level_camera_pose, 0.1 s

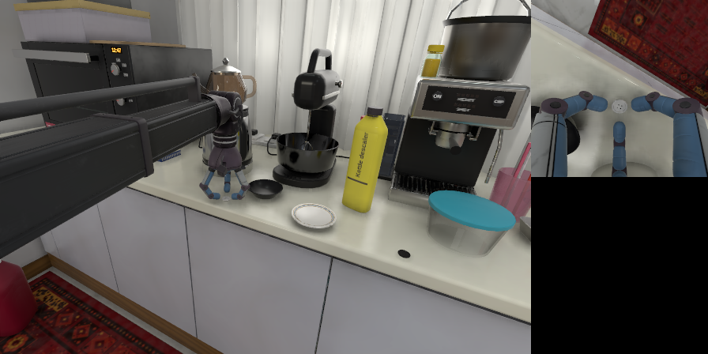R -95 364 666, 0 100 0, -89 0 45, 37, tips 0 -26 133, 23 13 133, -23 13 133. Camera 1154, 2 41 91, 100 -4 0
R476591417500600500411500545037t500500500i500500500m500500500

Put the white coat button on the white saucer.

R476592417500600500411500545037
